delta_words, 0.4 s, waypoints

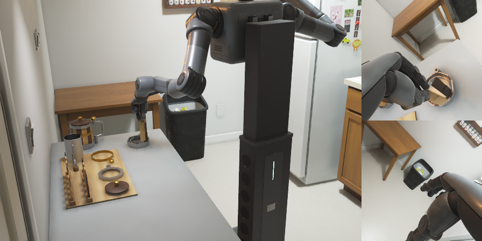R 530 261 2215, 0 100 0, -49 0 87, 96, tips 17 -13 122, 29 106 123, 6 107 125, -18 107 121. L -207 625 1763, 0 100 -1, 44 -1 -90, 0, tips 17 -38 123, 24 -55 124, 6 -54 125, -13 -42 56. Base. Camera 1603, -1 34 94, 100 3 0

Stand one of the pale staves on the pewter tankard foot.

R right 0 L left 3 up 1 away 3 tipnear 3 cw 2 tipright 1t502486495i499506498m500507497r500500500 B500500500
